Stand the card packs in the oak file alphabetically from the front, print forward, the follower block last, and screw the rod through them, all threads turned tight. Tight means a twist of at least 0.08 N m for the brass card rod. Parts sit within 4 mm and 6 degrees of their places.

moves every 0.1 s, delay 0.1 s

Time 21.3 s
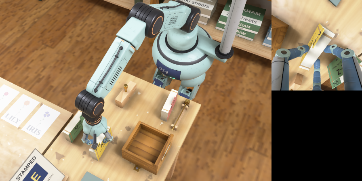C555 R457771380500600500410500543038t500471646i522513645m478514645e504678446

hold
R500499500i497496499m503495499
R500492500i498495499
R500482500
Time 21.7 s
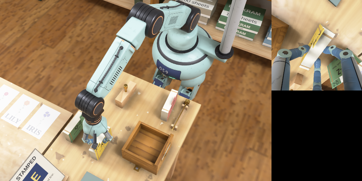C555 R457770380500600500410500543035t500472647i519514645m480514645e504678446

R500468500
R501458500
R509456498500500499500
R520460496500500498500
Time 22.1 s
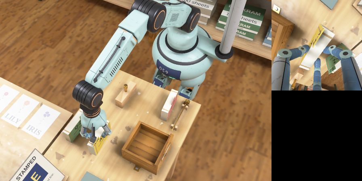C555 R458753380500600500410500544035t500472647i520513645m480513645e507672449

R533473494501501497500
R544486492502501497500t500508497i499494499m501494499
R548492491502502496500
R549492491501502496500
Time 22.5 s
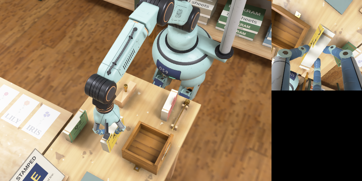C555 R476745377505600502411503545035t500471647i520513646m480513645e515666450

R549493492501502496500
R549493492502501495500
R548494491502501495500
R545493491501502496500
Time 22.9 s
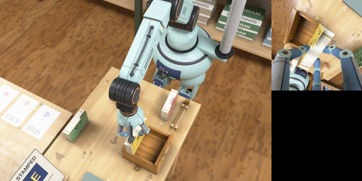C555 R497742373511599504412508547035t500471647i520513646m480513645e523663449

R537494494501502497500
R528496496501501497500
R515498497
Ri500495499m500495499
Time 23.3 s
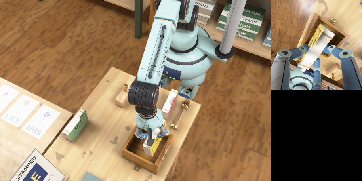C555 R510741371514599504413510549035t500471647i520513646m480513645e527662449

hold
hold
R501506499
R503514497
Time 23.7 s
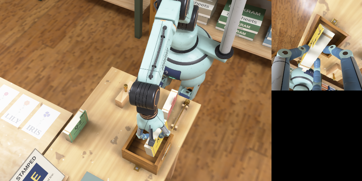C555 R510741370514599504413510549035t500471647i520513646m480513645e527662449

R503517497
R502516498
R501513499
R500509498
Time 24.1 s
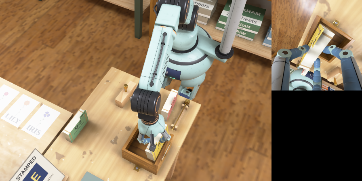C555 R511748369514599505413510549035t500471647i520513646m480513645e527664447

R499506497
R498504496
R499505498499500500500
R501508500498500501500
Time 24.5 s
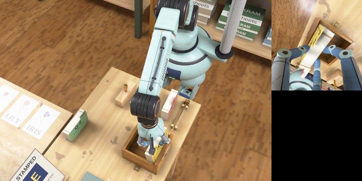C555 R511752368514599504413511549035t500471647i520513646m480513645e526666445

R502511503496500501500
R504513504494500502500
R504513504493501502500
R504512504494500501500
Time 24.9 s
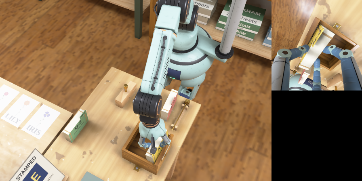C555 R512757369512599498413512548035t500471647i520513646m480512645e527663447

R503509502
R501506501t500507498i500496500m500496500
R500503500t500502499i500499500m500499500
Rt500499500i501501500m499501500
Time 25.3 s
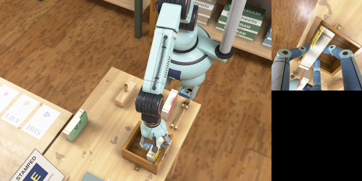C555 R513760370512599494413513548035t500471647i520513646m480513645e528661449

Rt500497500i503502500m497502500
Rt500497500i504502500m496502500
hold
hold
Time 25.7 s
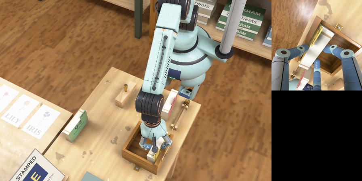C555 R513760370512599494413513548042t500467647i523515646m477514646e528662449

Ri501500500
R499500500
R498500501
hold
R499500501
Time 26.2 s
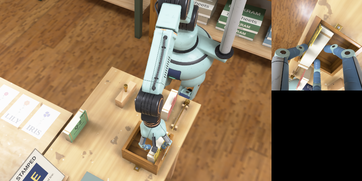C555 R512760370512599494413513548044t500466647i524515646m476515646e528662449

hold
hold
hold
R501495499t500496499i506503500m495502500
R502490499t500495499m494503501
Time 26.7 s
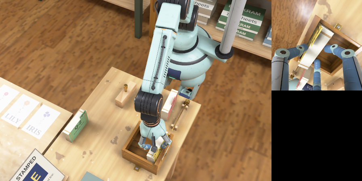C555 R512760370512599494413513548045t500466647i524515646m476515646e528661449

R503485498t500497500i506503501
R505482499m496502501
R506479510500500501500t500502500
R507480524501500502500i501500500
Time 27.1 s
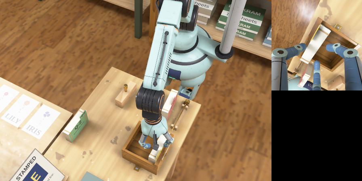C555 R514754369512599494413513548056t500462647i530518646m470518646e529660451

R510489537501499502500
R513502547502498502500
R513508551502498503500
R513509551502498503500
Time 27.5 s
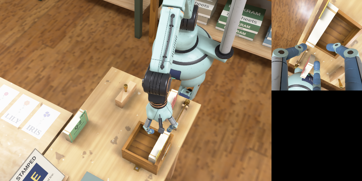C555 R518750384509600495412510546056t500464646i531518647m469518647e533650463

R513510551502498503500
R514510552502498503500
R514510551502498503500
R513509548503499503500
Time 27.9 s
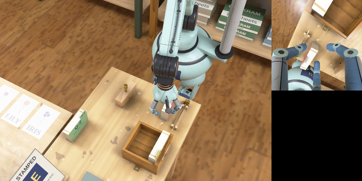C555 R524755410503600497410504544056t500464646i531518646m469518647e538640482

R510507539502499502500
R507506529502499501500
R504503516
hold
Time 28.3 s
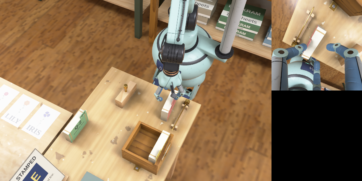C555 R528758425500600499409501542056t500464646i531518646m469518647e540638489

hold
hold
R500507499
R501515498
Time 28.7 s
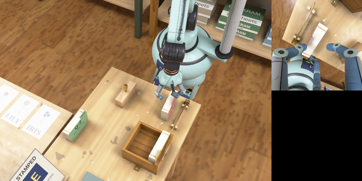C555 R529758425500600500409500542056t500464646i531518646m469518647e540638489

R501521498
R501524499
R500520500
R500513500t500506500i495497500m505497500
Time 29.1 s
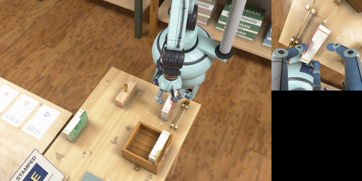C555 R529766425501600500409500542056t500464646i531518646m469518647e539640483

R500508500t500512500i490494500m510494500
R500505500t500512500i490494500m510494500
Rt500500499i499499499m501499499
Rt500500498i498498498m502498498
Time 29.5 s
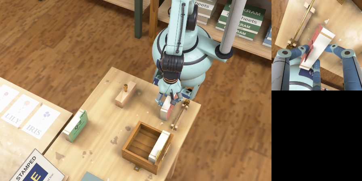C555 R529771425501600500409500542040t500472647i523515647m477515647e538641479

Rt500502497i497497497m503497497
Rt500508498i493495497m507495497
Ri494496498m506496498
Rt500507499
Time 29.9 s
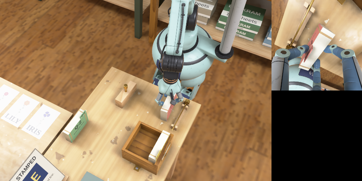C555 R529771425501600500409500542037t500471646i521513645m479513645e538641479

R500498500
R500490500
R500480500
R500467500
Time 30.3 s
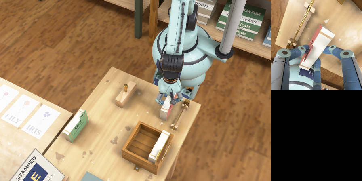C555 R529769425501600500409500542035t500471646i520513645m480513645e538641480

R500456500
R499450497
R497450493500500499500
R490456482500501497500
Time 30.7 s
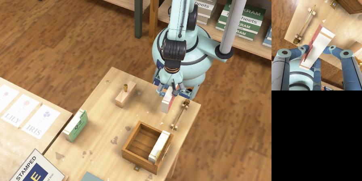C555 R529749424500600500409501542035t500471646i520513645m480513645e542636496

R483466471500502495500
R478480461500502494500
R475492456500502494500
R473499454500502493500
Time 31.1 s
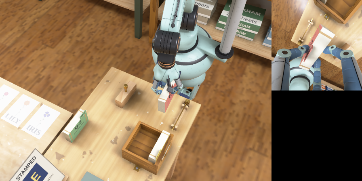C555 R522736413507600499411506544035t500471646i520513645m480513645e539638490

R473500453499502493500
R473500454499502493500
R474500455499502493500
R475503457499502493500
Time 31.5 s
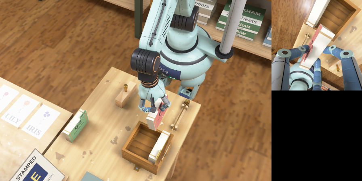C555 R511736393518598499413516547035t500471646i520513645m480513645e530646470

R477506461498502494500
R484510473498501496500
R492512485499501498500
R498508494
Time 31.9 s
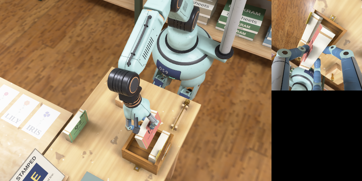C555 R501740376527596498416524549035t500471646i520513645m480513645e521660453

hold
hold
hold
R502508499
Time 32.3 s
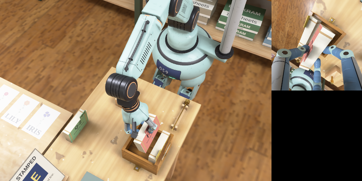C555 R501741375527596497417525549035t500471646i520513645m480513645e521661453

R504515497
R505518497501500500500
R503516498i498496499m502495499
R501513499
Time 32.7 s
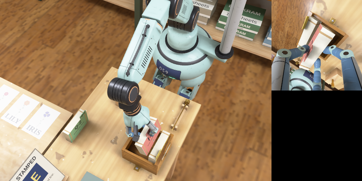C555 R502747374527596498416524549035t500471646i520513645m480513645e520663451

R500510499
R499506497
R498504496
R499506498499500500500
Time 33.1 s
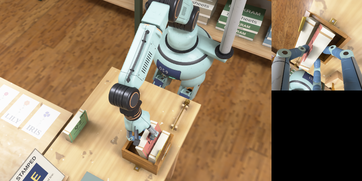C555 R502751373527596498416524549035t500471647i519513645m480513645e520664449

R500509500498500501500
R502511503496500501500
R504512504494500502500
R504513504493500502500
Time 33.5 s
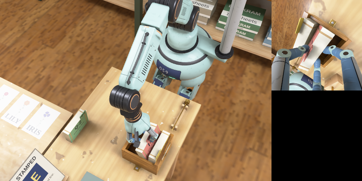C555 R503756373526596494416525548035t500471647i519513645m480513645e520663451

R504512504494500501500
R503509502
R501506500t500505498i499497499m501497499
Rt500502500i500499500m500499500
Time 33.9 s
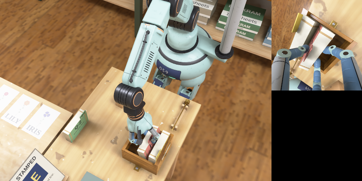C555 R504761374524596488416527546035t500471647i519513645m481513645e521661452

R499500501t500499500i501501500m499501500
Rt500497500i503502500m497502500
hold
hold
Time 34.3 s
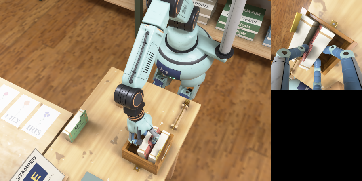C555 R504761374524596488416527546039t500469647i521514645m479514645e521661452

hold
Ri503501501m497501501
R499500501i504501501m496501501
Ri505501502
R499500500m497500501
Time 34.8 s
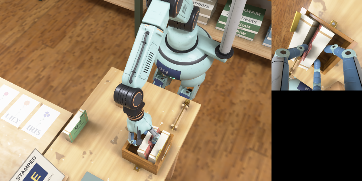C555 R504761375524596488416527546045t500468647i525516645m475516646e521661452

Rm498500501
hold
Rt500497500i504502500m496502500
R501496500
R503492499t500497500
